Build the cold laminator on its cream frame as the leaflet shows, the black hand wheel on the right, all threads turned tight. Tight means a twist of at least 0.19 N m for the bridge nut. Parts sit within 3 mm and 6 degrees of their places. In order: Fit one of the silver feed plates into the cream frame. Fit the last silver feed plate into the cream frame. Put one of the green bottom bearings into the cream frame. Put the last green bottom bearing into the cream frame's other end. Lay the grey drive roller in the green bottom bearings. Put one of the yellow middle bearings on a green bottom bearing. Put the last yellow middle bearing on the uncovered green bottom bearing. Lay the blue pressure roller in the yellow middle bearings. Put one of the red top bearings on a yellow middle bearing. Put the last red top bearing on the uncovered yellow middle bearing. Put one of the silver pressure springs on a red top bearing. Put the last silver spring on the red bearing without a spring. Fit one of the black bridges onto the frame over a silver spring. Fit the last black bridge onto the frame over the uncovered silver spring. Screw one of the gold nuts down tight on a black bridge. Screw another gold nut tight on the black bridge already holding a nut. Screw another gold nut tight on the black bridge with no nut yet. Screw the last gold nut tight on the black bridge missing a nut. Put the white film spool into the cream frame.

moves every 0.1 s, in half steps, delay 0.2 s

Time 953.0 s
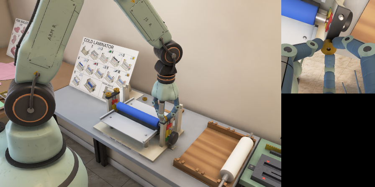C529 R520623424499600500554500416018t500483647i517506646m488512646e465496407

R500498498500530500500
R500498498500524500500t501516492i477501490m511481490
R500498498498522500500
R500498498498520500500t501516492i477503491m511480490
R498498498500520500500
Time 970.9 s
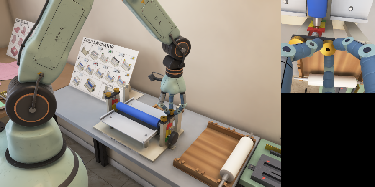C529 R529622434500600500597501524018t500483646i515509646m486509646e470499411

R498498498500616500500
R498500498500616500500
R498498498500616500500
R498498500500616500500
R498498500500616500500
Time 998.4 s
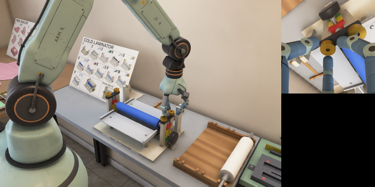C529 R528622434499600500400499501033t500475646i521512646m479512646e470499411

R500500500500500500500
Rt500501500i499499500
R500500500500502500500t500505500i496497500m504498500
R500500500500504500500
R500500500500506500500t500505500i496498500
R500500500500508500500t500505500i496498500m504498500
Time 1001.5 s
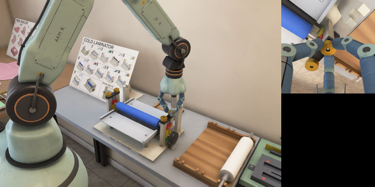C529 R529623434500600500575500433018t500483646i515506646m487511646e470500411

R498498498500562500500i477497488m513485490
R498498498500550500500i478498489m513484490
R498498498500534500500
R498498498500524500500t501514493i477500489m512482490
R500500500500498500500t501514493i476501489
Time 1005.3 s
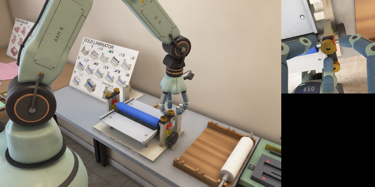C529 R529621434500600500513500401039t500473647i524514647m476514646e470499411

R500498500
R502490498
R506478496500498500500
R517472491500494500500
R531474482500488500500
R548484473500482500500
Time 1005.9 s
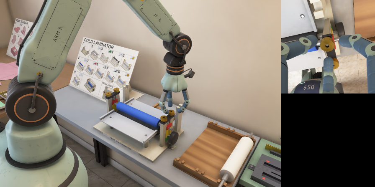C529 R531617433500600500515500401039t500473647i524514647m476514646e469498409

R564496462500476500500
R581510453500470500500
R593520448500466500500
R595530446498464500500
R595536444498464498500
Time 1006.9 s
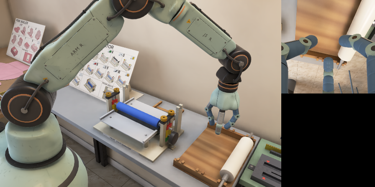C529 R572626409498600500564501423039t500473647i524514647m476514646e500522401

R548532473500482498500
R531524482500488498500
R519518489
R508510496500498498500
hold
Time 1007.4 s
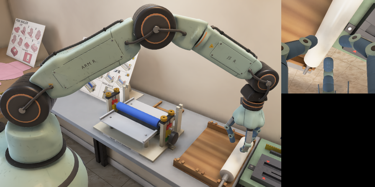C529 R586635401499600500577501436039t500473647i524514647m476514646e509535397

hold
Rt500488500i510506500m490505501
Rt500479500i520512502m478512502
Ri521512502m478512502
Ri521512499m479512499
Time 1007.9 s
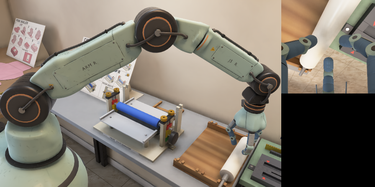C529 R587636401499600500577501436051t500466647i529517647m472517647e509535397

Ri515508498m486508498
hold
hold
hold
hold
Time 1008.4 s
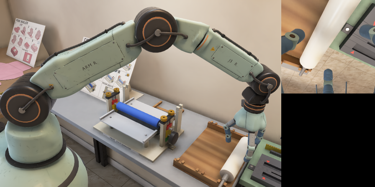C529 R587636401500600500577501436099t500452647i554531647m446531647e509535397

R500510500
R502522500
R502536502498498500500
R502544502
R500548502
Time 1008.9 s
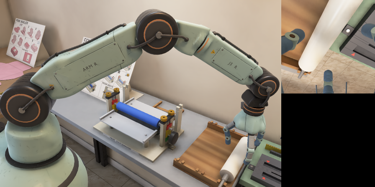C529 R587640401499600500577500436100t500452647i555531647m445532647e510538397

R500546500
R500534500
R500522500
hold
R500504500
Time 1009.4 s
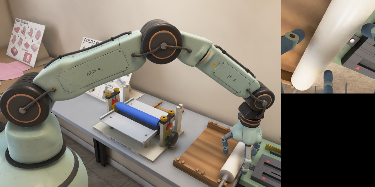C529 R587651401499600499577500437100t500452647i555531647m445532647e513544398

hold
R500500500
Rt500510500i491495500m509495500
Rt500515500i486492501m513492501
Rt500515500i486492500m513492500
Rt500511500i488493500m512493500
Rt500513498i491495499m510495499
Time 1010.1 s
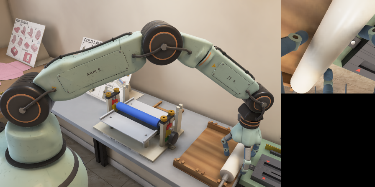C529 R587651401499600499577500437075t500464647i543525647m456525647e513544398

Rt500517496i488492498m512492498
Rt500520495i488490498m512490498
Rt500521493i489489498m511488498
Rt500521493i491487498m509486498
Ri492485497m508484497
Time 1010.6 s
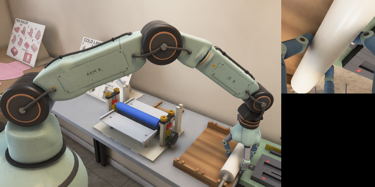C529 R587651401499600499577500437065t500467648i537524647m463524647e513544398

Ri492483497m508484497
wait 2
R500486500
R500472500
R496450504500496500500
R489430511500492502500
R475420524500486500500
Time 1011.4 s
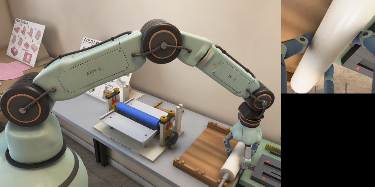C529 R587646402499600499578500437064t500466648i537523647m463523647e511541398

R460422535500478500500
R449428545500470502500
R443436554500466502500
R441448556500466500500
R439456554500464500500
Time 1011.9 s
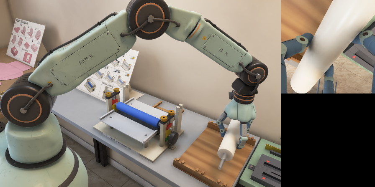C529 R577629410499600499589500454064t500466648i537523647m463523647e500523403

R437460554500464502500
R439464556502464502500
R441470556502464502500
R439474554500466502500
R439476554500466502500
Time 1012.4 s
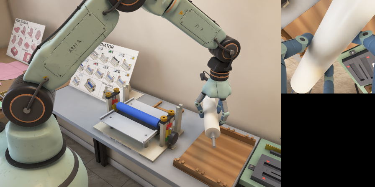C529 R561618425500600500599500486064t500466648i537523647m463523647e487510409

R439478554500464502500
R441480554500464502500
R439482554500464500500
R439484554500464500500
R439488554500466502500
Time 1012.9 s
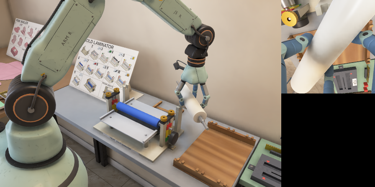C529 R544613440500600499598500521064t500466648i537523647m463523647e475503413

R439492556500464502500
R439494556500464502500
R439496554500464502500
R441500554502464500500
R441508552502466500500
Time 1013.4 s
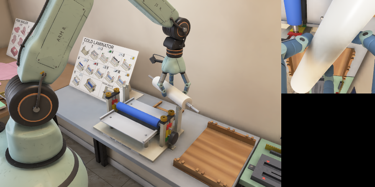C529 R526611457500600499583501555064t500466648i537523647m463523647e466500417

R445514550500468502500
R454524541500472502500
R466528530500480500500
R479526517500488500500
R491520509
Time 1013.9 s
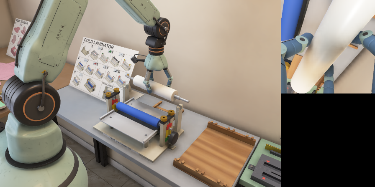C529 R512617469500600499565501576064t500466648i537523647m463523647e463500422

R496512502
hold
hold
hold
R502498500
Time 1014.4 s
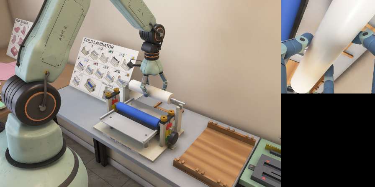C529 R511620470500600499564501577064t500466648i537523647m463523647e463501424

R502502500
R500504500
R500506500
R500506500
R500506500
R500506500
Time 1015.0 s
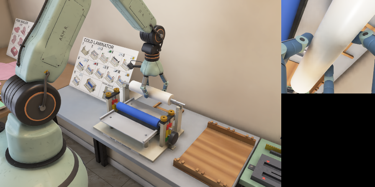C529 R511622470500600499564501577064t500466648i537523647m463523647e464502425

R500506500
R500506500
R500506500
R498506500
R498506500
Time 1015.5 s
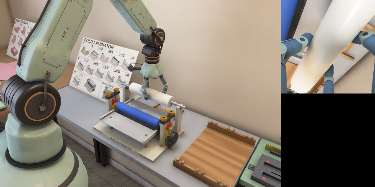C529 R511625470500600499564501577064t500466648i537523647m463523647e465503426

R500506498
R500506498
R500504500
hold
hold
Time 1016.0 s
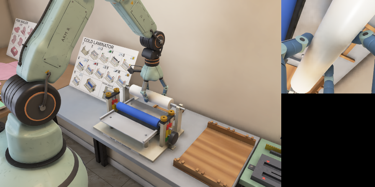C529 R511627470500600499564501577064t500466648i537523647m463523647e466504427

hold
Rt500486499i513508500m487508500
hold
Rt500485499i513508500m487508500
R498504498i510505499m491504499
Rt500501500i502500500m498500500
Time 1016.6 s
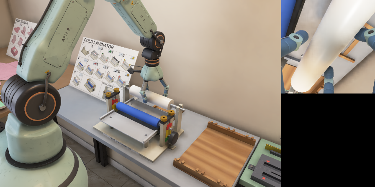C529 R511627470500600499564501577090t500453647i548529647m452530647e466504426

R500502500t500505500i499498500m501498500
Rt500506500
Rt500504499m502498500
Ri499499500
hold
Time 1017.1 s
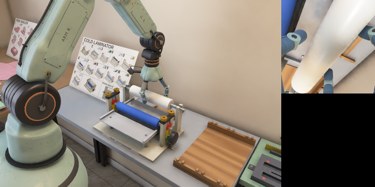C529 R511627470500600499564501577089t500456647i550529647m451529647e466504427

hold
hold
hold
hold
hold
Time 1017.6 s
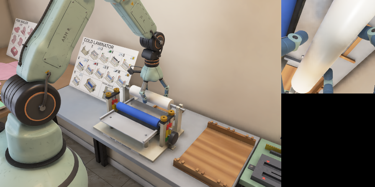C529 R511627470500600499564501577088t500457646i549528647m451528647e466504427

R500490500t500485500i500500499m499500500
R500476500t500483500i502501499m497501500
R496460496
R491446489i502501500
R483436477m499501500
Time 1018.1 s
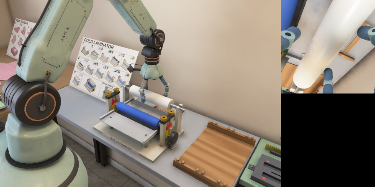C529 R511622470500600499564501577100t500442647i550529646m449529647e464502424

R472428464
R461422452
R454422445500500500500
R456434445
R461446450
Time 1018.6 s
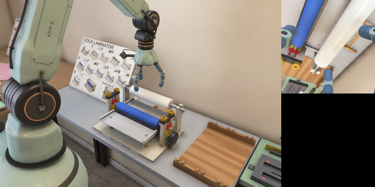C529 R503603459501600500564500577103t500440646i551530646m449530647e450491410

R467458460
R476472467
R485486479
R491496489
hold
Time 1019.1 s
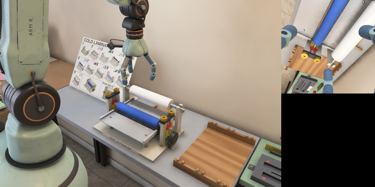C529 R494592449501600500564500577103t500440646i551530646m449530647e438486399

hold
R500500500
hold
hold
hold
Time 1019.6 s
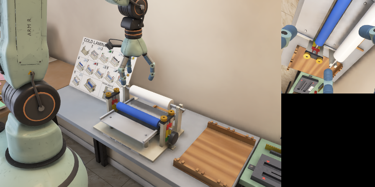C529 R494593448500600500564500577103t500440646i551530646m449530647e438486398

hold
hold
hold
hold
hold
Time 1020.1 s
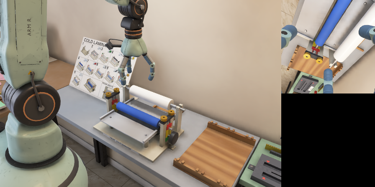C529 R494593448500600500564500577103t500440646i551530646m449530647e438486398

done
